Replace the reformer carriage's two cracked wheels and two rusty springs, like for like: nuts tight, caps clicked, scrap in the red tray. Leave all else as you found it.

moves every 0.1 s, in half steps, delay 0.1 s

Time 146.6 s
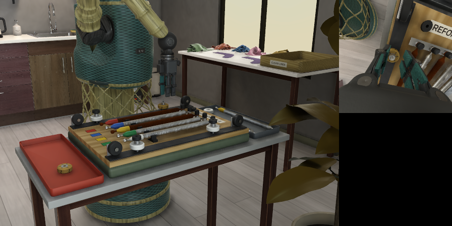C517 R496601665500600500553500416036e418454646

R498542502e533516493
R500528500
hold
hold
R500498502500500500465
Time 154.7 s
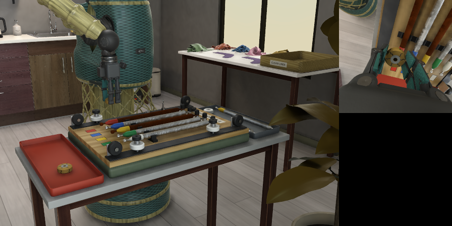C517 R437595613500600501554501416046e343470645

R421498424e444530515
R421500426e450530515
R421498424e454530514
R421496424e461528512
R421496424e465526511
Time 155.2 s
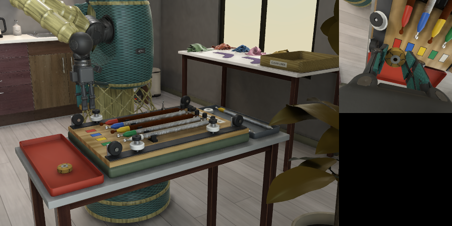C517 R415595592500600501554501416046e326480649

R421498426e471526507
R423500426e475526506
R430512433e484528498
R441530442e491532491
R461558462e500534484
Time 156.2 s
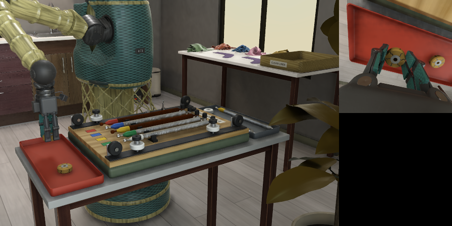C517 R388619567499600501554501416046e321499644

R504546502
R504530502
R504512502
hold
hold
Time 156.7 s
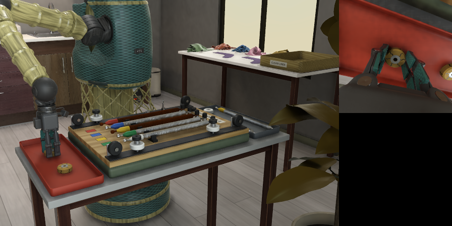C517 R388632567500600500554501416046e324502640

hold
hold
R502500502
R502502502
R502502502
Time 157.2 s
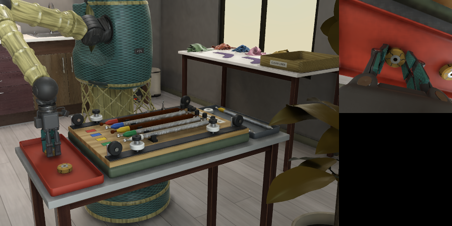C517 R389632567499600500554500416046e325502640

R500502502
hold
hold
hold
R498500498500500500514
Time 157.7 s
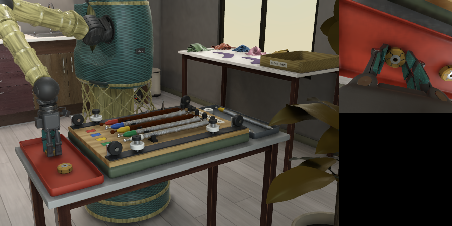C517 R389632568499600500553500415046e324503640

hold
hold
hold
R502486504
R502466504e485498511
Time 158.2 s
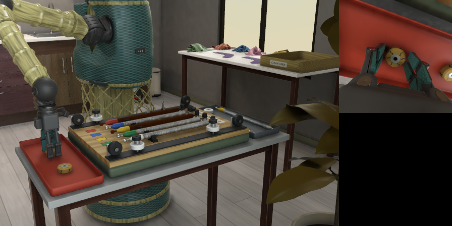C517 R388632567499600500553501415061e324503640

R504440502
R504414502
R504400502e477468530
R506396505e479470528
R517406514500500500504e490466523
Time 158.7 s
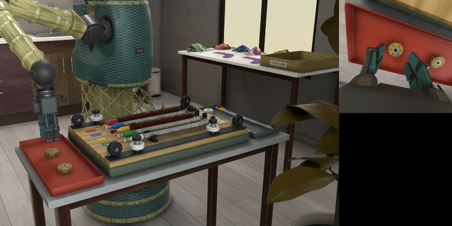C517 R388615567500600500553500415061e319497646

R535422530e500464516
R556450546e509470507
R573478559e520476496
R580496568e529480489
R584500570e534482485
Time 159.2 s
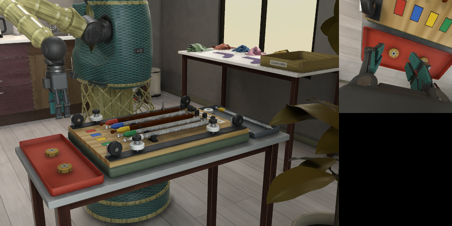C517 R400597576500600499553500415065e321485650

R586500569e538480484
R582504568e542480482
R580504568e548476483
R580504566e556474483
R582502568e560472484
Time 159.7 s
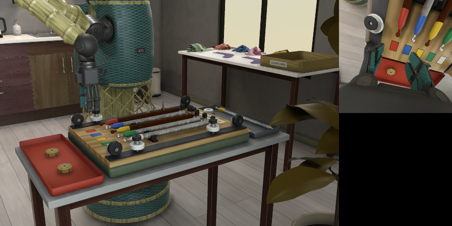C517 R423597596499600499554500416065e334477646

R587498573e568470483
R587496573e574470483
R586500571e578472483
R584502568e582474486
R586500569e586474488
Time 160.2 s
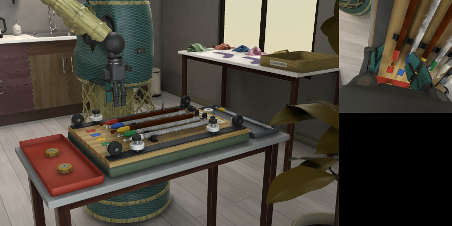C517 R446597615499600499553500415065e354467641

R586498571e589476493
R586498571e593476495
R586498569e595480497
R586498569e596482501
R588500571e598484504
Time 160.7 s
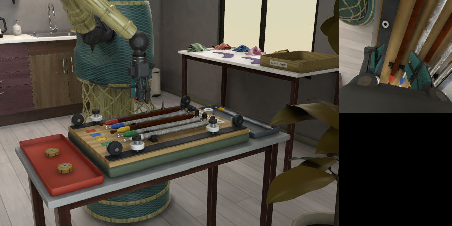C517 R470597634499600500553500415065e380460640

R588500571e600488508
R588498569e599488512
R588500569e597492515
R588498569e597494519
R586500571e594496521
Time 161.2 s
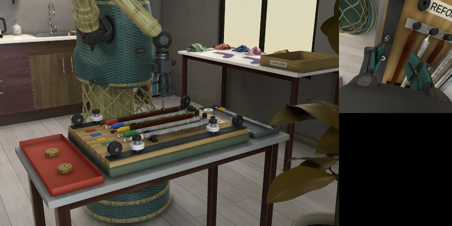C517 R493598654499600500553500415065e409456643

R586498569e594498525
R588500569e592502527
R588500569e589504531
R586498569e587506533
R586498571e585510534
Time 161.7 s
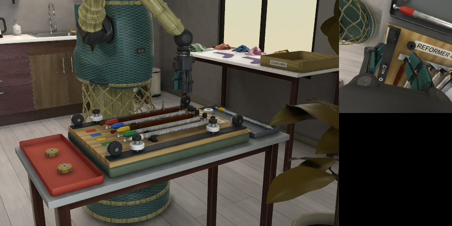C517 R517598673499600500553500415065e435455651

R586500569e583512536
R584502566e579514538
R582500566e577516540
R573514559e573522535
R559540550e574534529
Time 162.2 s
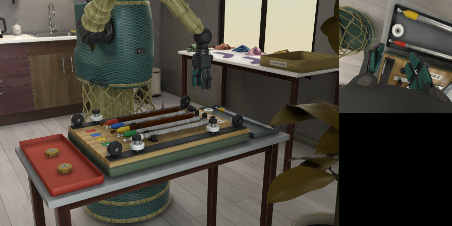C517 R540598693499600500553500415065e458458661

R541564532e566542521
R519582514e557546512
R504580502e544542506
R496562500e530532503
R496538500
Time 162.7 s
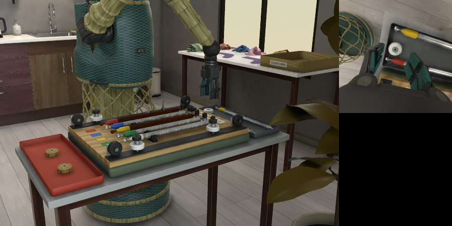C517 R550615700499600500553501415065e475469666

hold
R500502498
hold
hold
hold
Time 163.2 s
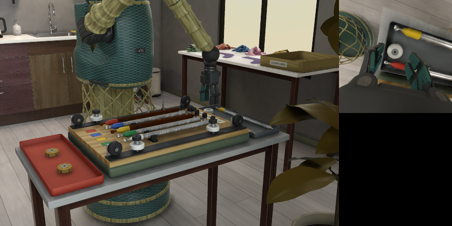C517 R549620700500600500553500415065e478472667

hold
R498498500
hold
R498500500
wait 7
R500514500500500500463
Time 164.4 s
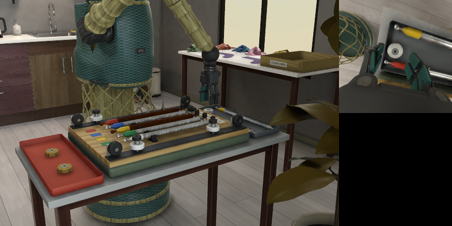C517 R549620700500600500553500415065e477471666

R500530500
R500534500
R500528500498500500500
R500516500
hold
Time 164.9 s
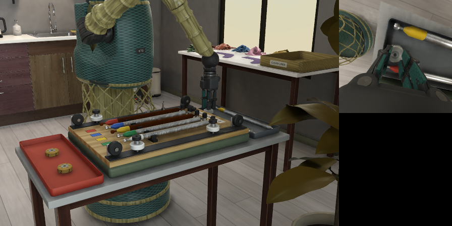C517 R549627700500600500554500416028e481475668

R500500500
hold
hold
R500502500
R500508500
R500510500
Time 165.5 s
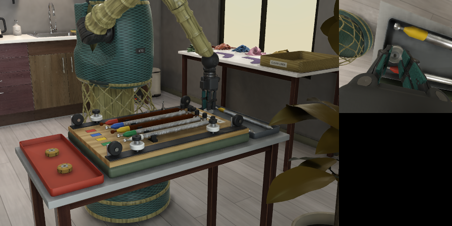C517 R549627700500600500553500415028e482475668

R500510500
R500500500
hold
hold
hold
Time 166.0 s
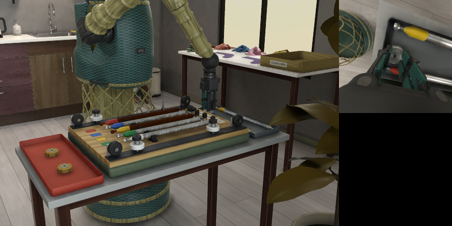C517 R549628700500600500553500415028e482476668

hold
hold
R505502492
R510502485
R514502479
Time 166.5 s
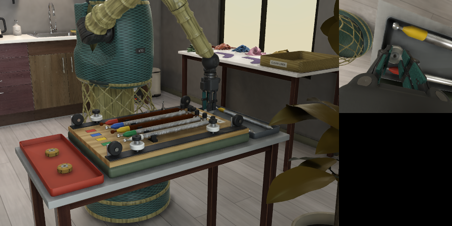C517 R550628699500600500553500415028e482476668

R514502477500500500537
R512496481
R510486485
R507476493
R502470498
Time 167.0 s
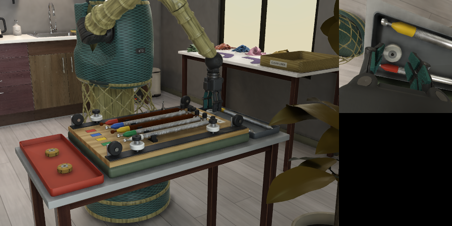C517 R553626694500600500553500415065e481478665

R500480500
hold
hold
hold
hold
R495508506500500500496
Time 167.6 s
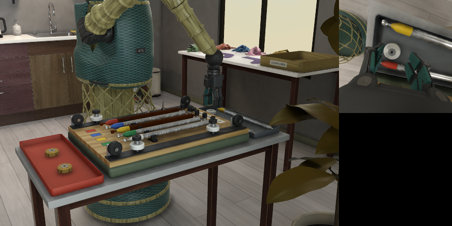C517 R553623694500600500553500415065e479475665

R493516509
R495520508e507516495
R498518504502498500500e505516492
R498512502e504510498
R500502502500500500500e502502500
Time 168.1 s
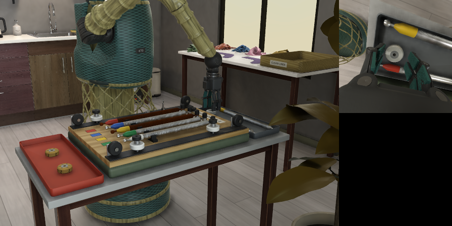C517 R552627695500600500554500416061e480478665

hold
hold
R500502498
R500504500
R500508500
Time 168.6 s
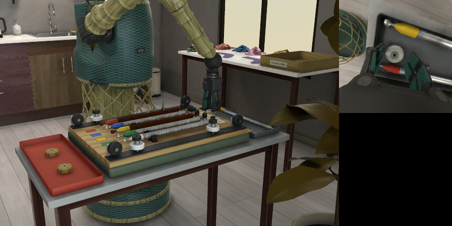C517 R552628695500600500554500416061e481478665

R500510500
R500510500
R500510500
R500510502
R500512502
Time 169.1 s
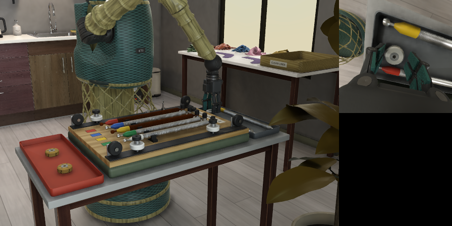C517 R552630695500600500554500416061e482479665

R500510500
R500506500
hold
hold
hold
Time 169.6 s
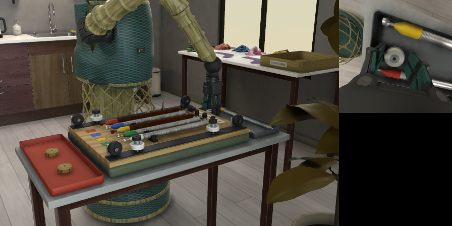C517 R552632695500600500554500416061e483481665

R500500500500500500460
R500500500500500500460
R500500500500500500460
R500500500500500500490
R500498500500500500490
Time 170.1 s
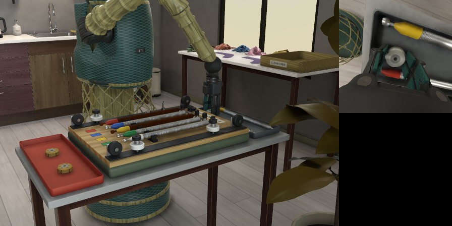C517 R552632695500600500554501416048e483481665

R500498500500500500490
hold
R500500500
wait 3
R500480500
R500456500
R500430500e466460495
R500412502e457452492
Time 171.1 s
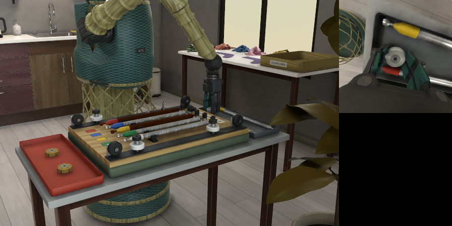C517 R552628695500600500554500416048e481478665

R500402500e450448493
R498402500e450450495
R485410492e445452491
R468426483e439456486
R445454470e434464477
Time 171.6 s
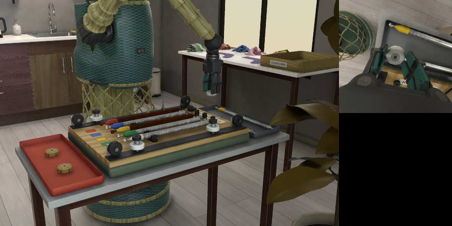C517 R550602694500600500554500416048e467463664

R425480461e432474471
R414492453e427476469
R410498453e424480471
R408500453e422482472
R408500451e420486472
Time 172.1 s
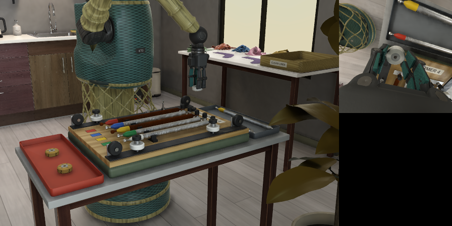C517 R530596684500600501554500416047e447455656

R408498451e418486474
R408498451e416488476
R410500453e416490478
R414502455e419494482
R427508461e435500486
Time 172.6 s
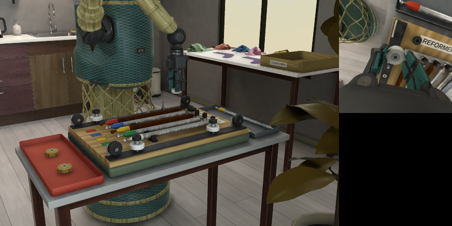C517 R505596670500600501554500416047e424452649

R445518470e459506486
R468530483e491510489
R486534495e515512493
R498522500
hold
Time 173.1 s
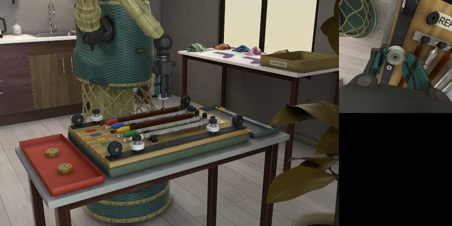C517 R492602663500600500554501416047e415454645

hold
hold
hold
hold
hold
R500500500
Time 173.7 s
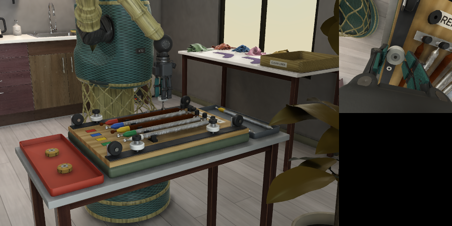C517 R492603663499600500554500416047e416454645

R500502502
R500504502
R500506500
R502510500
R500510500
R500510502
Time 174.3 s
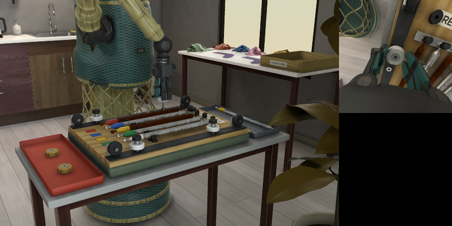C517 R492605663499600500554500416047e417455645

R500510502
R502510502
R502514500
R500500500
hold
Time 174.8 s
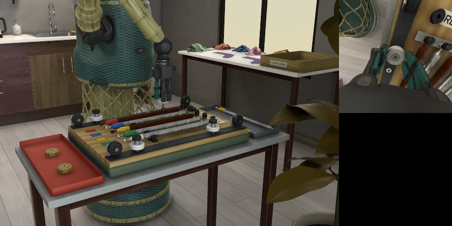C517 R492606663499600500554500416047e419455645

hold
hold
hold
hold
hold
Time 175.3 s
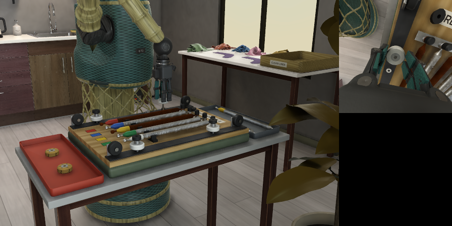C517 R491606663500600500554500416047e418455645

R500500500
R500502498
R502502502
hold
R504500502
R502498500
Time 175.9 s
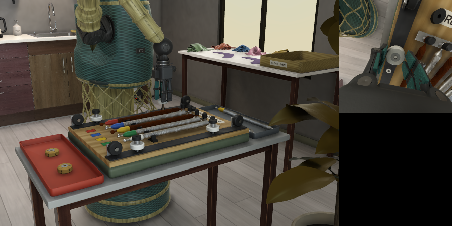C517 R491607663499600500554500416047e419455645

R500498500
R498500502
R498504502
R502508500
R502510500
